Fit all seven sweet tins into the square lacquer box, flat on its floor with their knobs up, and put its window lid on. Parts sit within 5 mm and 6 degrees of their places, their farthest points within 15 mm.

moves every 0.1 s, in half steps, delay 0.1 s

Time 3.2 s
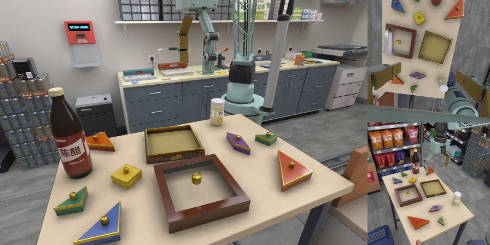C526 R507530417500600500462500593176e560418518

hold
B505500500
B517500500
B532500500
B542500500
B542500500
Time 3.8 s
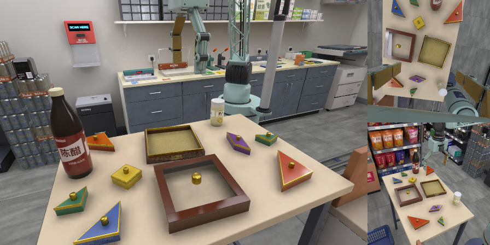C526 R496530412500600500462500593176e550418514

B533500500
B515500500
hold
hold
hold
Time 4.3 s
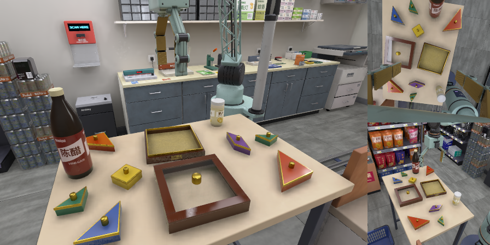C526 R489530409500600500462500593176e542418510

hold
hold
hold
R497500501
R495500504 B500500502
R492500505500502500500 B500500504
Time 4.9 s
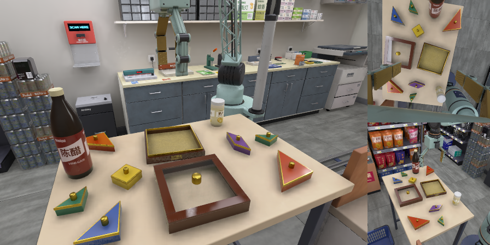C526 R488530409500600500462500593176e542418511

R491500504 B500500505
R487500506500502500500 B500500505
R485500509500502500500 B500500506
R484500511500504500500 B500500508
R481500512500504500500 B500500509
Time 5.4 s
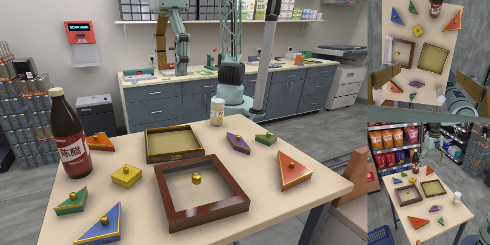C526 R488530409500600500462500593176e542418511

R476500511500504500500 B500500510
R474500514500504500500 B500500511
R474500514502504501500 B500500512
R470500517502506501500 B500500513
R468500517500506500500 B500500515
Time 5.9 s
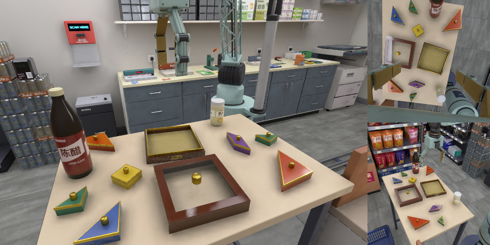C526 R488530409500600500462500593176e542418510

R465500521500506500500 B500500516
R464500520499506502500 B500500516
R461500520501508503500 B500500517
R460500522502508501500 B500500518
R459500524500508500500 B500500519
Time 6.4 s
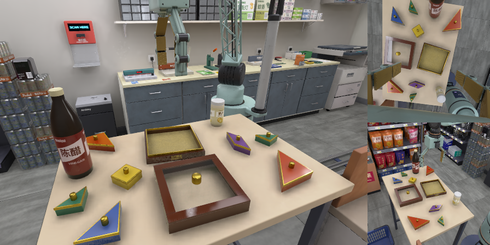C526 R488530409500600500463500593176e542418510

R458500525500508500500 B500500519
R455500526500508500500 B500500520
R453500525502508501500 B500500521
R451500528501508503500 B500500522
R451500528501508503500 B500500522
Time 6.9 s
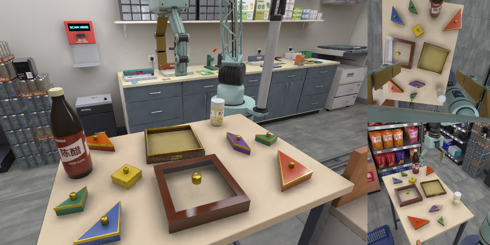C526 R488530409501600500463500593176e542418510

R450500530502510501500 B500500523
R448500529500510500500 B500500523
R447500531500510500500 B500500524
R447498531501508503500 B500500524
R446500529501510503500 B500500524
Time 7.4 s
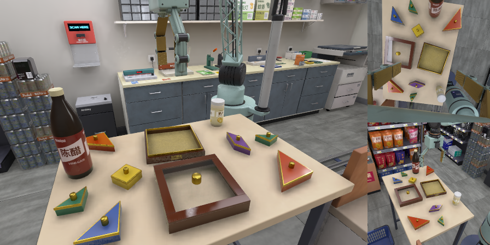C526 R488530409501600500463501593176e543418510

R445500531502510501500 B500500524
R444500533500510500500 B500500525
R445500531500510500500 B500500525
R446500532501510503500 B500500525
R445500531501510503500 B500500525
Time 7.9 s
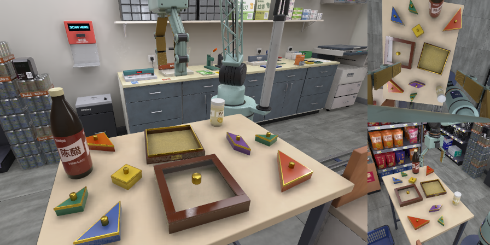C526 R488530409501600500463501593176e543417510

R445500531502510501500 B500500526
R444500533502510501500 B500500526
R445500531501510503500 B500500525
R446500532501510503500 B500500524
R447500531500510500500 B500500524
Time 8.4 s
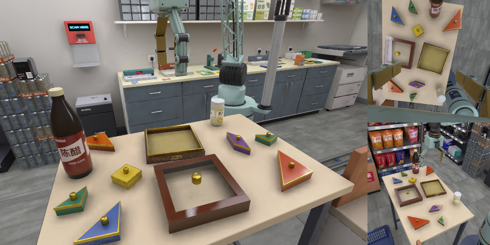C526 R488530409500600500463500593176e543417510

R446500529500510500500 B500500524
R447500531502510501500 B500500524
R450500530501508503500 B500500524
R448500529501508503500 B500500523
R450500530502508501500 B500500522
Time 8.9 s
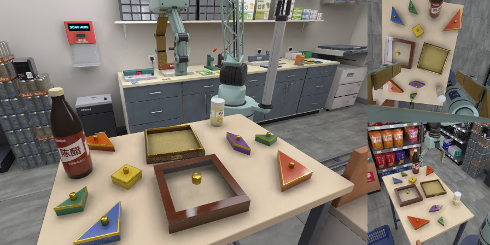C526 R488530409501600500462501593176e544417509

R451500528502510501500 B500500522
R453500525500510500500 B500500522
R455500526499508502500 B500500521
R455500526501508503500 B500500520
R459500524502508501500 B500500519
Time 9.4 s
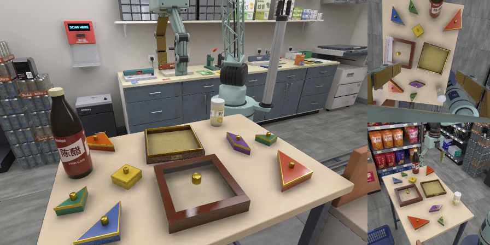C526 R488530409501600499463501593176e544417509

R460500522502506501500 B500500518
R460500522500506500500 B500500517
R464500520500506500500 B500500517
R464500520501506503500 B500500516
R468500517501506503500 B500500515
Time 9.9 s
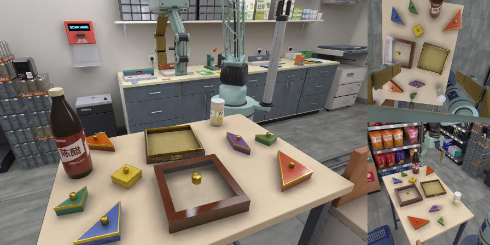C526 R488530409501600500462501593176e544417509

R469500518500506500500 B500500514
R473500516500506500500 B500500512
R475500513 B500500511
R477500514502504501500 B500500511
R478500512502504501500 B500500510
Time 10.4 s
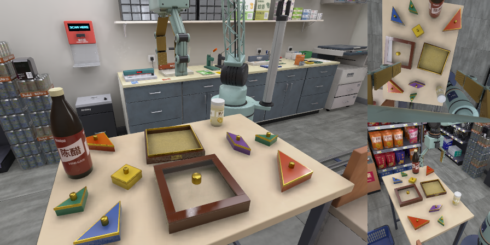C526 R488530409500600500462500593176e545417509

R483500508500504500500 B500500508
R485500509 B500500507
R486500508500502500500 B500500506
R490500505 B500500505
R492500505 B500500504
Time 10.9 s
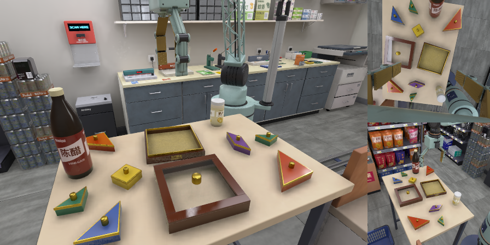C526 R488530409501600500462500593176e545418508

R495500504499502502500 B500500503
R497500501
hold
hold
hold
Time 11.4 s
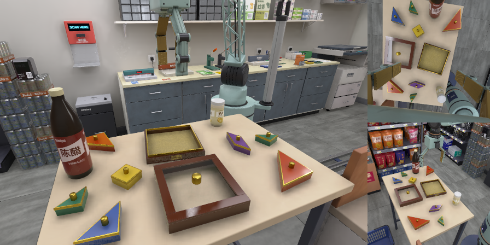C526 R488530409500600500463500593176e545417509

hold
R496502500500500500460
R487508501500500500460
R467520503500498500460
R445534505500496500460
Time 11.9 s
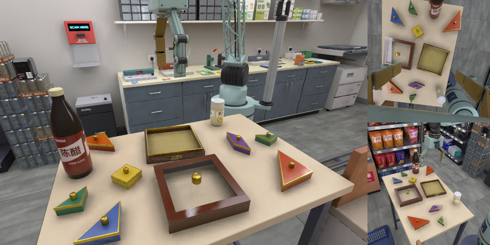C526 R485532409500600500462500592163e543418508

R422548507500496500460
R409556506500496500460
R403558507499496502460
R402560509501496503460
R402560509501496503460
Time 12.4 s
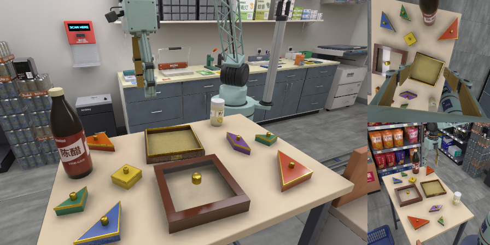C526 R462547412502600500458501591093e528425500

R401560506500496504467
R402558509500496504500
R404558510500496504500
R402562509498496503500
R402562509498496503500
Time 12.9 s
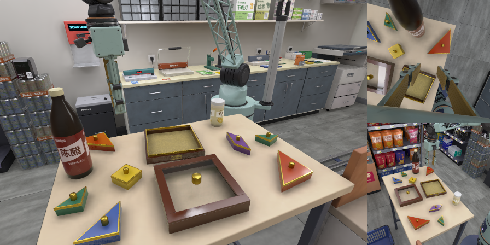C526 R435563414502600500454501589060e510436493

R405560508500496504500
R409558506500496504500
R423552506500496504500
R439540506
R463528502498498506500
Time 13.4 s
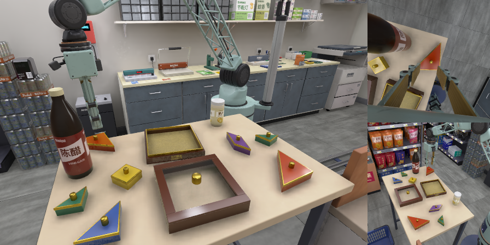C526 R413577416502600501451501587060e493448488

R480520502
R493512500
hold
hold
hold
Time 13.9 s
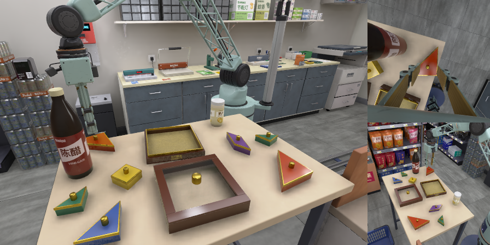C526 R411580416500600500451500587060e492449488

R500502500
hold
R500502500
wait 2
R502502501
R503508499500500500468
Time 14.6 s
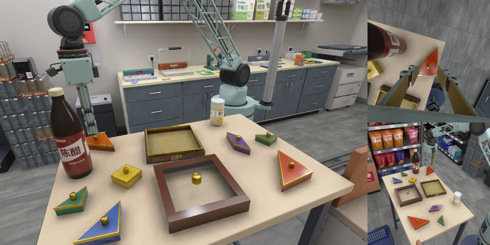C526 R411581416500600500451500587060e492449488

R507522500
R508538498
R506542499
R503538499
R500520500
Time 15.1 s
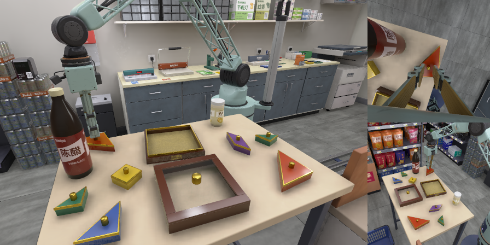C526 R412589416500600500451500587029e491451486

R500508500500500500471
R502502501
R500504500
R500502500
hold
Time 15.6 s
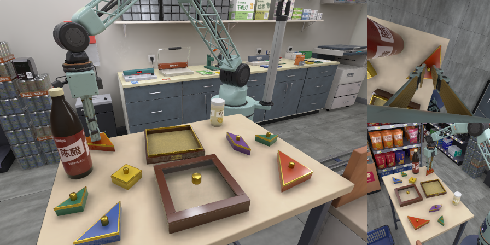C526 R412591416500600500451500587014e490452486

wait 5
R500498500
hold
hold
hold
R500494500
R502486501
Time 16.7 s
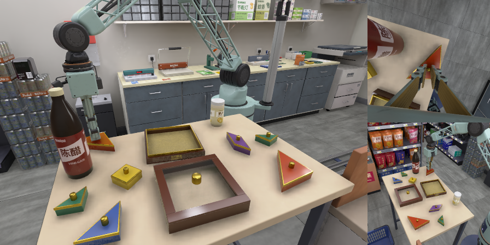C526 R412590416500600500451500587014e490452486

R507464500500498500500
R517444496
R543432492500494500500
R570440487501490498500
R592458485501488498500
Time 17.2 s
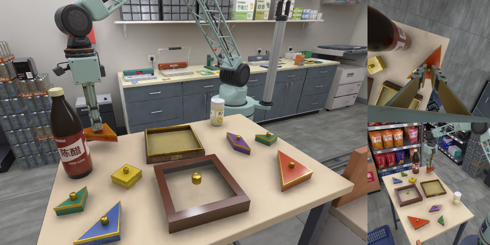C526 R421577415500600499447500585014e499444489

R605476484501486498500
R613490482502484497500
R612496481502484497500
R611500483500484496500
R612500484500484496500
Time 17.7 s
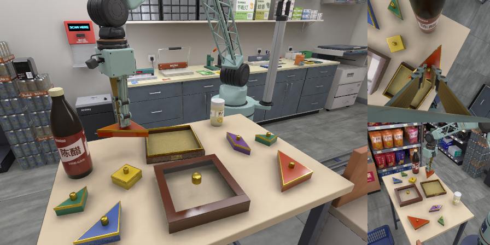C526 R451574410499600500436499576014e517434490

R612498481499486497500
R612502481500486496500
R609506482500484496500
R603512483500484496500
R587518486500488496500
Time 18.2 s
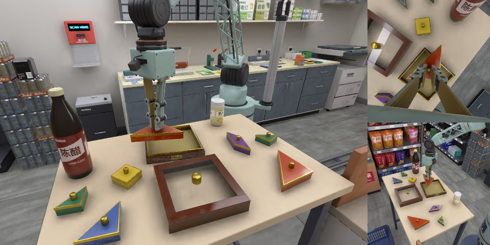C526 R480575404499600500425499567014e533428490

R564524489499492497500
R535528494
R511524498500498496500
R500516500
hold
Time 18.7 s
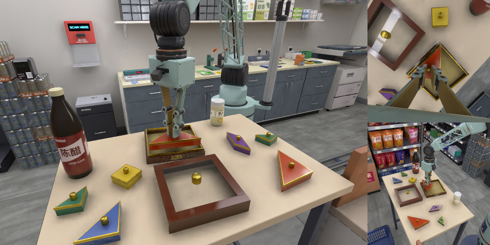C526 R489581403500600501423500563014e535429488

R500502500
R500500500499500502500
hold
hold
R500504500
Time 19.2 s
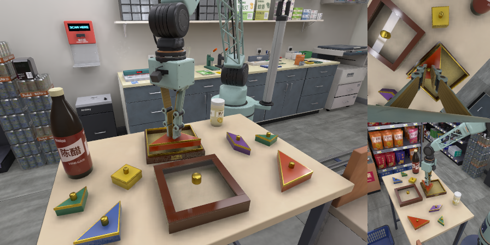C526 R489581403500600500423500563014e535429488

R500508500
R498510499
R499512497
R501516498
R501520498
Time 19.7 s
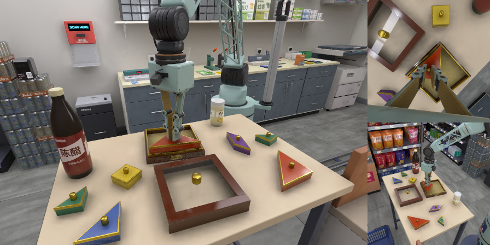C526 R489584403500600500423500563014e534430486

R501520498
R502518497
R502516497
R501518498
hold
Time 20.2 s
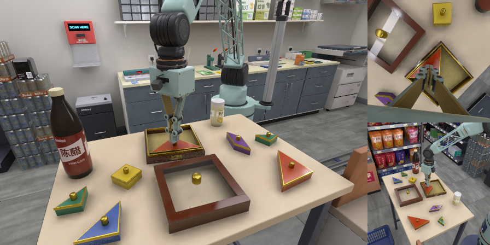C526 R489586402500600500423500563000e534431485

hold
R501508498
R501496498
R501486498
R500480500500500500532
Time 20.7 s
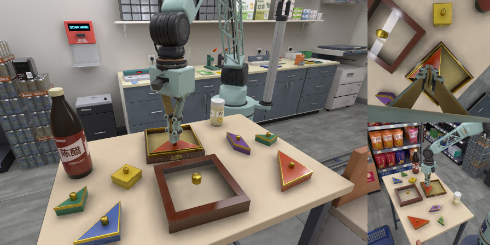C526 R489585402500600500423500563000e534430485

R501484503
R501492506
R501496506
R501498503
hold
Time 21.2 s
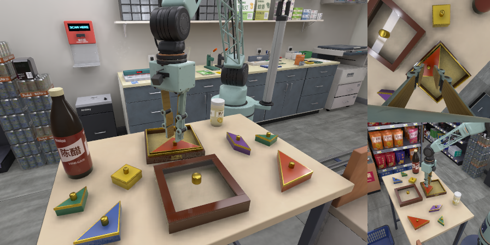C526 R490583403500600500423500563032e535429487

hold
R500506500500500500496
R500514500
R501520503
R501522503
R500518500
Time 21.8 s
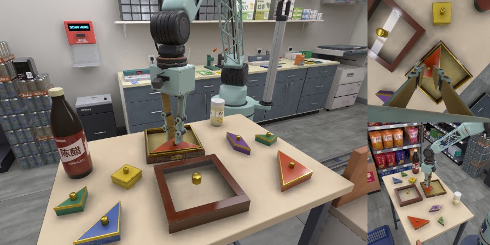C526 R490587403500600500423500563028e534430485

R500512500500500500472
R500506500
hold
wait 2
R499498497
hold
